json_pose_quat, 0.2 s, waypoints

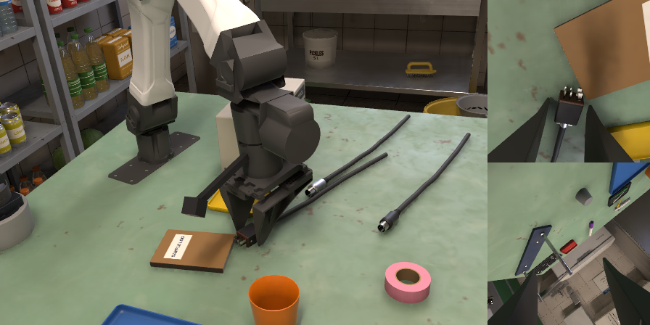R 291 -352 125, 76 35 -55, -7 89 46, 75. L 358 167 15, 2 12 -99, -96 26 2, 43. Camera 717 -332 482, -51 71 -50, 83 54 -8
{"right": {"position": [0.291, -0.352, 0.125], "rotation": [0.414, 0.067, 0.878, 0.230], "gripper": 0.075}, "left": {"position": [0.358, 0.167, 0.015], "rotation": [0.043, -0.606, 0.793, 0.043], "gripper": 0.043}}

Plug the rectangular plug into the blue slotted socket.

{"left": {"position": [0.358, 0.168, 0.016], "rotation": [0.039, -0.603, 0.796, 0.047], "gripper": 0.014}}
